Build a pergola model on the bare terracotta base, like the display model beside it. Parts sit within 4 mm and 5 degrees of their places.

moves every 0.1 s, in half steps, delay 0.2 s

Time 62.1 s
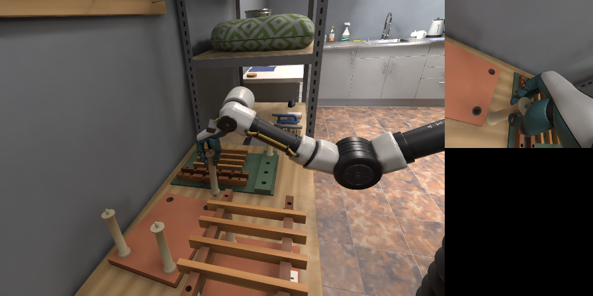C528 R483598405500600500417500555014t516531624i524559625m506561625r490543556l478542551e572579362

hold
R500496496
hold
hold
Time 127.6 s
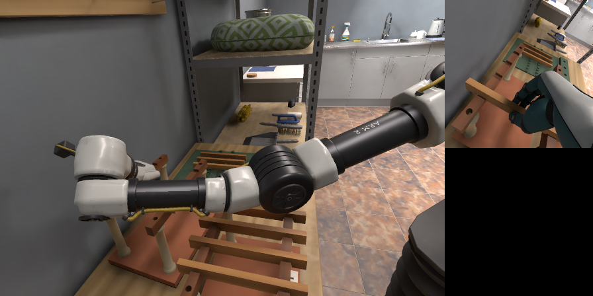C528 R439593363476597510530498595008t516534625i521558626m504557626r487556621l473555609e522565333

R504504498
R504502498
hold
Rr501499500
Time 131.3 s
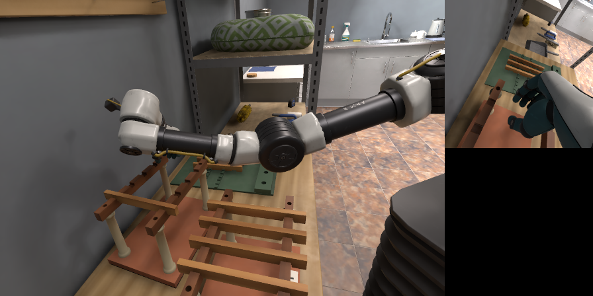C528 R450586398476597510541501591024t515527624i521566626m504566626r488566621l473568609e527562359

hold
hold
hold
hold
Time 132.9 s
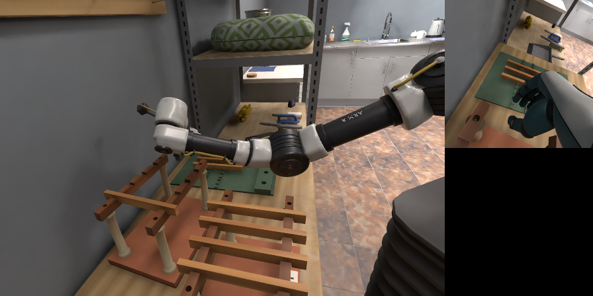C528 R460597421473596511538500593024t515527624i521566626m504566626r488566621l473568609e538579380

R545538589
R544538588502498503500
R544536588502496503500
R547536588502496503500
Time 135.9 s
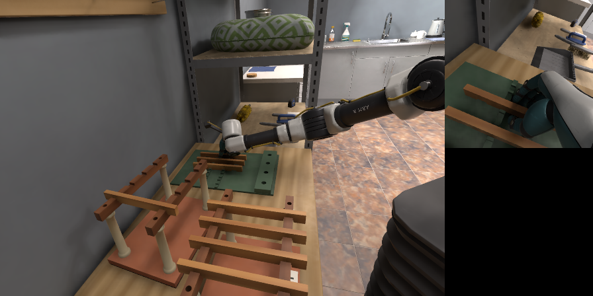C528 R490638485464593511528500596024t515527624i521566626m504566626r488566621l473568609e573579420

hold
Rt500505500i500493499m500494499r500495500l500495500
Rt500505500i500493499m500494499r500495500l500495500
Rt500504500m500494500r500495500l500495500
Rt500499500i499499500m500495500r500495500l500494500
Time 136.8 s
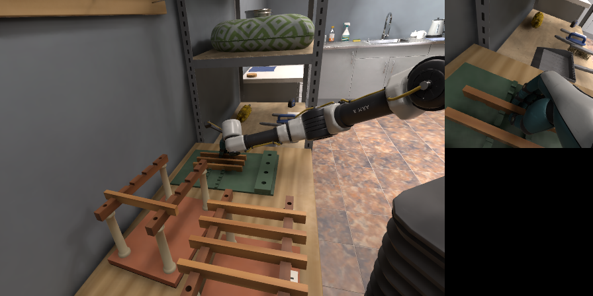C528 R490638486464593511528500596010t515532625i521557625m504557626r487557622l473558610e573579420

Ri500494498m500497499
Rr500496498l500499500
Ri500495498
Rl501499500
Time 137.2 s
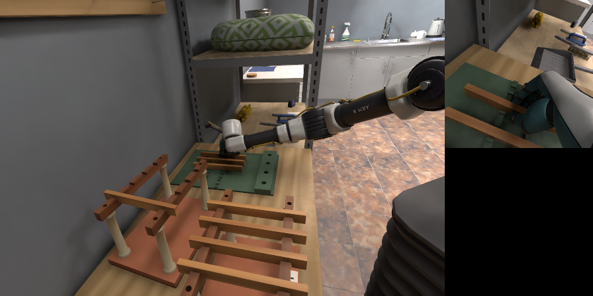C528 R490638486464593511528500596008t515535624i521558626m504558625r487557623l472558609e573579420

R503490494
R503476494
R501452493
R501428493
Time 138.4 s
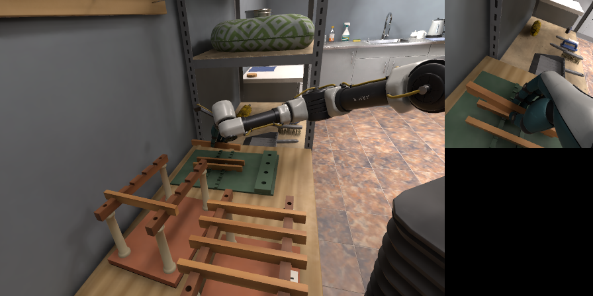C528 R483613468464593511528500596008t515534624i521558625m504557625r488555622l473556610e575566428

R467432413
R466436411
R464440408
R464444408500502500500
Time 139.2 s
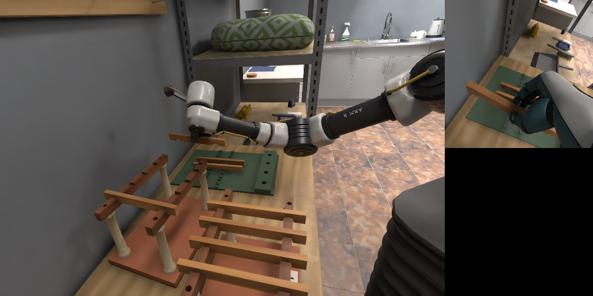C528 R469588433464593511530501595008t515534625i521558625m504557625r487555622l473555610e551581400

R461474398501502502500
R461480398t498507498i500496499
R461486398t498506498i500497499m500499499
R460492396500500500500
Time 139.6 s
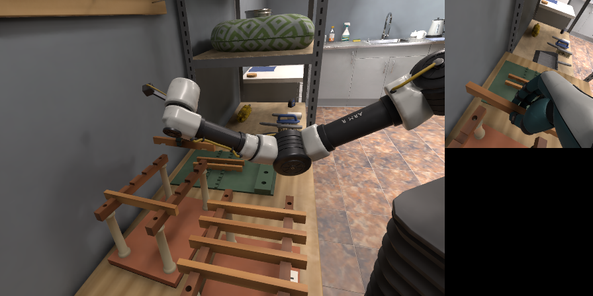C528 R461582414464593511530500595008t515534624i521558625m504557625r487555622l473554610e539580378

R460496396
R460496396500502500500
R462498400
R464506408
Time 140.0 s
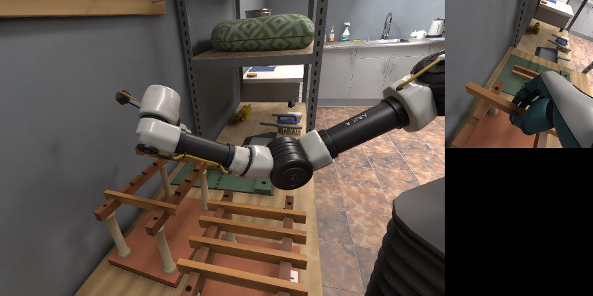C528 R453581393464593511531500595008t515534624i521558625m504557625r487555622l473554610e532575360

R475518431
R487530461
R499530489
hold
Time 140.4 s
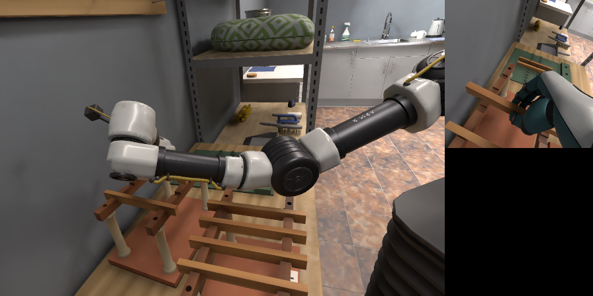C528 R445583375465593512532500595008t515534624i521558625m504557625r487555622l473554610e529567346

R504502500498500501500
hold
hold
hold
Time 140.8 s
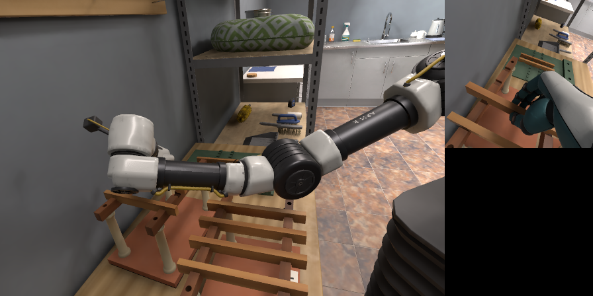C528 R444587374464593512532500595008t515534624i521558625m504557625r487555622l473554610e530568346

hold
hold
R503494501m501500500
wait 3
R504496500
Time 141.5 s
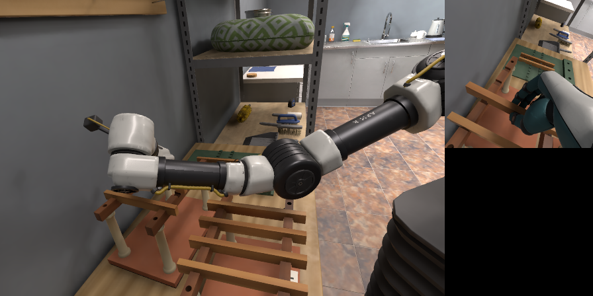C528 R444587374464593511532501595009t515534624i521558625m505557625r487555622l473554610e530568346

R504498503502500499500
R504502503
R504504503503498498500t499506499m499500500
R504506503
R503508501503498498500
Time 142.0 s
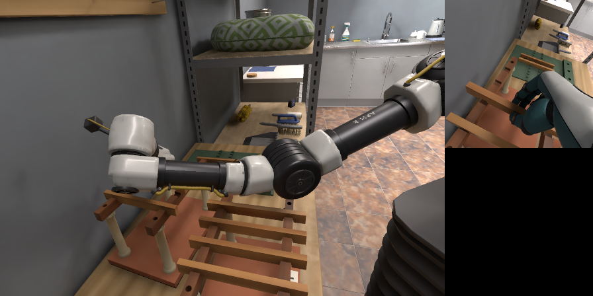C528 R445588375465593512532500595009t515534624i521558625m505557625r487555622l473554610e530568346

R503508501
R503508498
R504506500
R503506498
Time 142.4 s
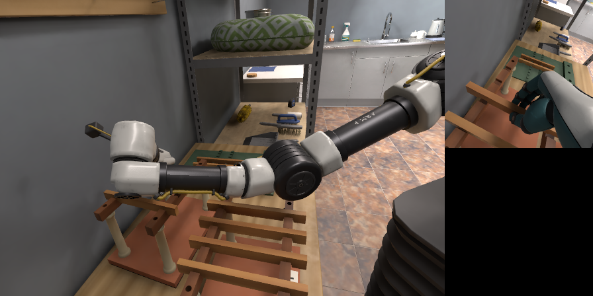C528 R445590375466593513531498595009t515534625i521558625m504558625r487555622l473554610e530569346

R502506499
R502506499
R503506498
R504506500
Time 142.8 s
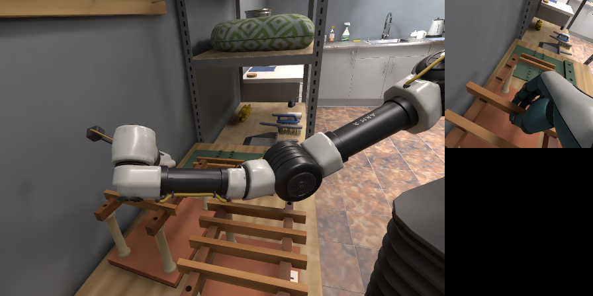C528 R445592375466593513531498595009t515534625i521558625m504558625r487555622l473554610e531570346

R503506498
R503506498
R503508498
R502496499t499507497m500498499
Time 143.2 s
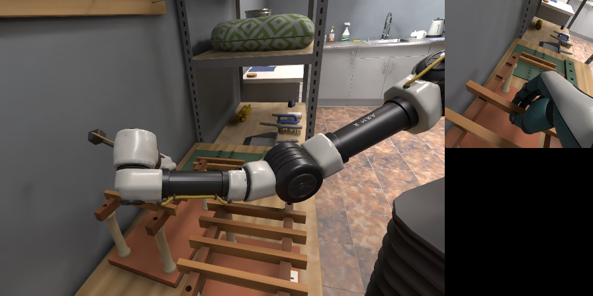C528 R445594375466593513531498595009t515534625i521558625m504558625r487555622l473554610e531571346

Rt500508497i500496499
hold
Rt500507498
hold
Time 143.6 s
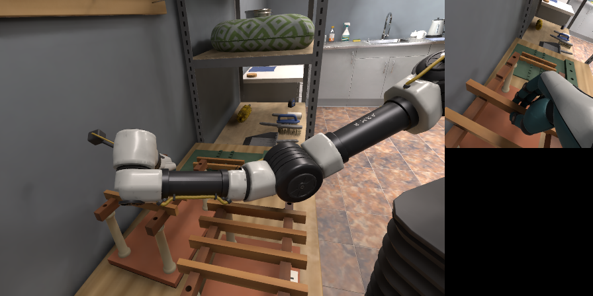C528 R444594375466593513531498595008t514534624i521558625m504557625r487555622l473554610e531571346

hold
R504486500t500506499i499496499m500499500
R504478500t500505499
R503472498i500497499
R503476498502500499500
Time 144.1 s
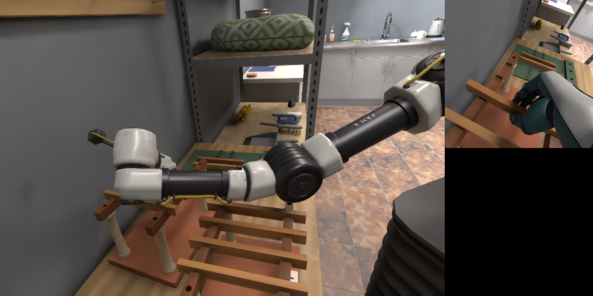C528 R445593375466593513531498595009t514534624i521558625m504557625r487555622l473554610e531571346

R503484498503500496500
R503492498502498495500
R503498496501498493500
R503498496502498492500
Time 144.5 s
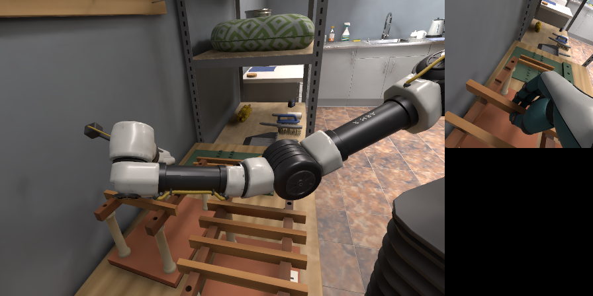C528 R445590375467593514530496595009t514534624i521558625m504557625r487555622l473554610e530569346

hold
hold
hold
R503498498
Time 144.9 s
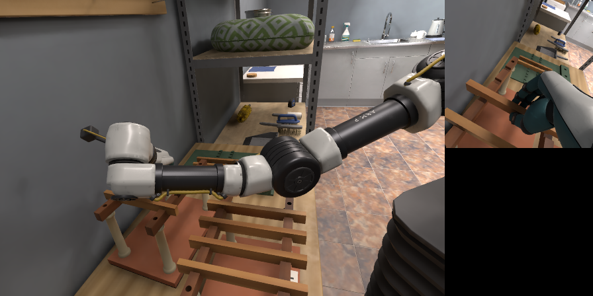C528 R445590375471595515529494595009t514534624i521558625m504557625r487555622l473554610e529567345

R502500499
R502504499
R502504499
R503506498
R503506498
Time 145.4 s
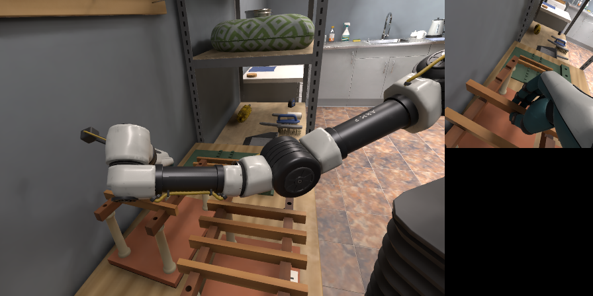C528 R445591375471595515529494595009t514534624i521558625m504557625r487555622l473554610e529567345

R503506498
R503506498
R503506498
R503506498
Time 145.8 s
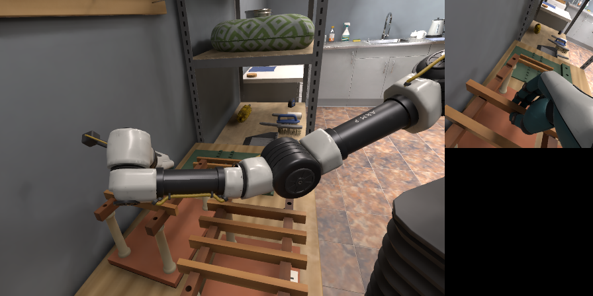C528 R444593375471595515529494595009t514534624i521558625m504557625r487555622l473554610e530567345

R503506501
R504506500
R504504500
hold
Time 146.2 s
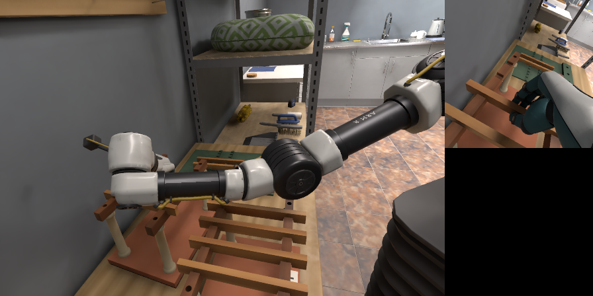C528 R444595375471595515529494596009t514534624i521558625m504557625r487555622l473554610e530568345

hold
Rt500503500i500498500r500499500
Rt499500500i500499500m500499500r500500501
Rt500498500i500502500m500502500r500502500l500502500
Rt500496500i500504500m500505500r500504500l500505500
Rt500495500i500506500m500507500r500510500l500510500
Rt500497500r500508499
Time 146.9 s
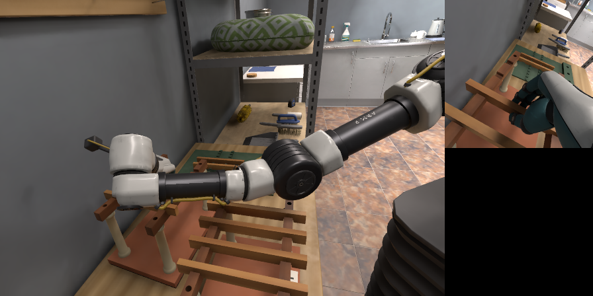C528 R445596375471595515529494595010t515532625i522559626m504557625r487555623l473555610e530568345

Rr500506499l500507500
Rl500504500
hold
hold
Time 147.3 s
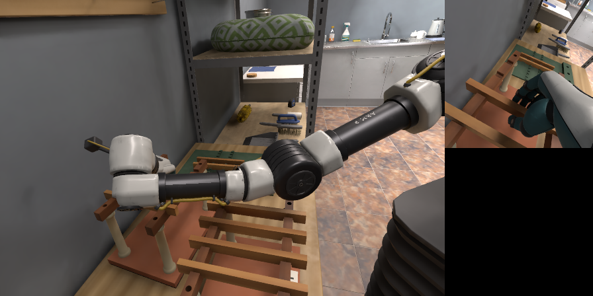C528 R445596375471595515529494595021t515529625i522564626m503564625r487564621l473565610e530569345

Ri499500500
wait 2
R503480498t500499500i500501500m501502500r500501500l500502500
R503464501
R509446511
R516442528
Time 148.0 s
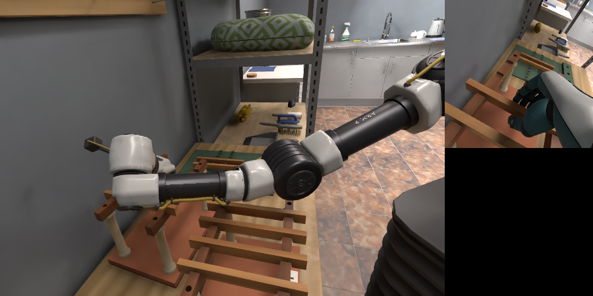C528 R445595375471595515529494595021t515528625i521565626m504565625r487566621l473567610e530568345

R529456560
R540478588499500498500
R547492604
R548492606
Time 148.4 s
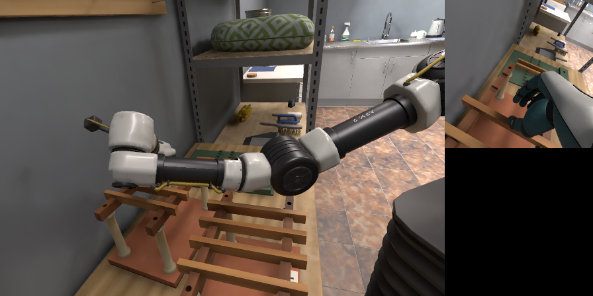C528 R447585381471595515529494596023t515527625i521566626m504566625r487566621l472569610e530568349

R550494605501500497500
R548500602
R547508600501500497500
R547516600499500498500
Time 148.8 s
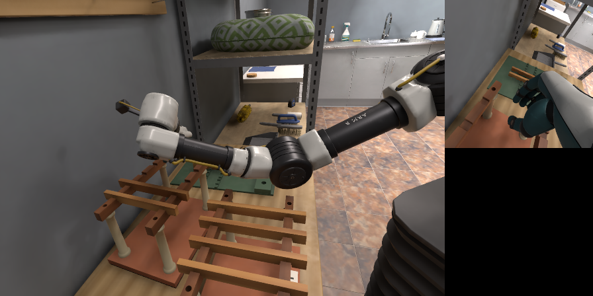C528 R456585402472595514529495596023t515527625i521566626m504566625r487566621l472569610e534577365

R547524600499500498500
R544532599499500498500
R544542595499500498500
R542546591497500499500
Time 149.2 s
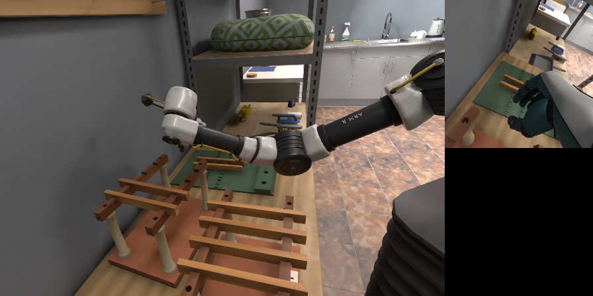C528 R464589422473595513529495596023t515527625i521566626m504566625r487566621l472569610e541581384

R541552589497500499500
R539556586497500499500
R540564583497500499500
R539564582
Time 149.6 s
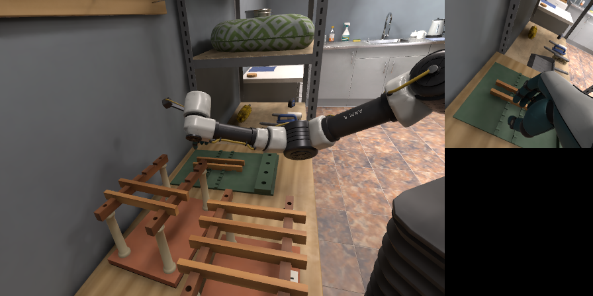C528 R472598441474596512528496596023t515527625i521566626m504566625r487566621l472569610e553582402

R539566582497500499500
R537564578
R536564576497500499500
R532558569
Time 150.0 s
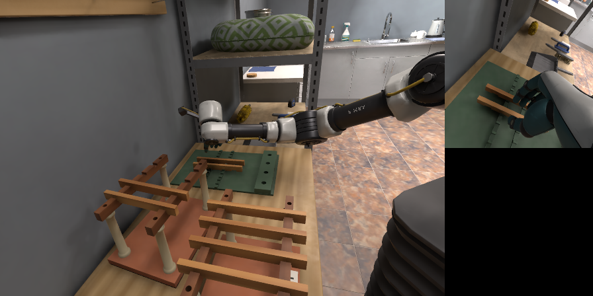C528 R479612458475596510528498596023t515527625i521566626m504566625r487566621l472569610e564579415

R526544554497500499500
R519530538
R512514521498500501500
hold
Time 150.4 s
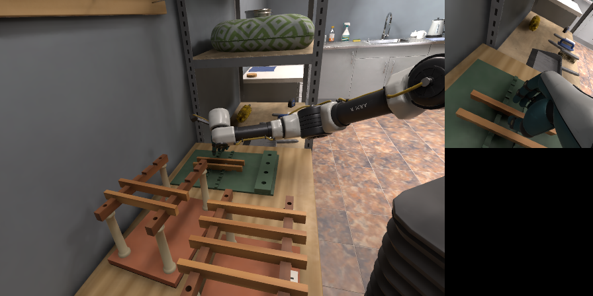C528 R485624472475597508528499596023t515527625i521566626m504566625r487566621l472569610e569577419

hold
hold
hold
R503496496
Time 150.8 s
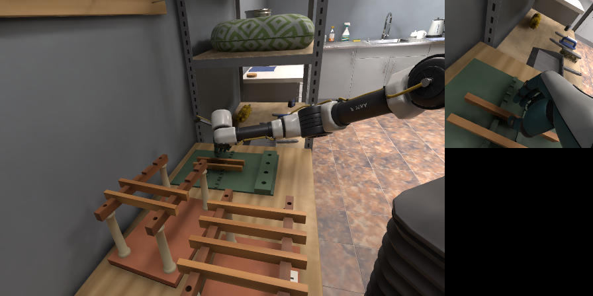C528 R486627475475597507528500596023t515527625i521566626m504566625r487566621l472569610e569577419

R503498496
R503510496
R503524496
R504536495500502500500
R504540495
R503536496
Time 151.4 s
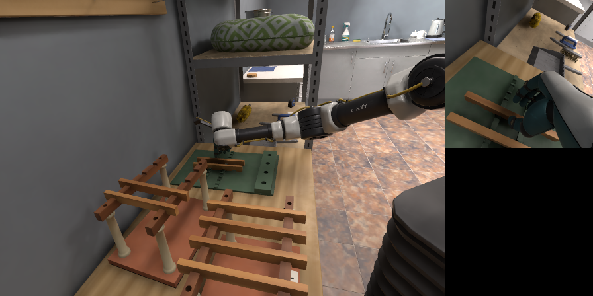C528 R486629475475597507528500596023t515527625i521566626m504566625r487566621l472569610e569578418

R503528498502500499500
hold
R503502498
hold
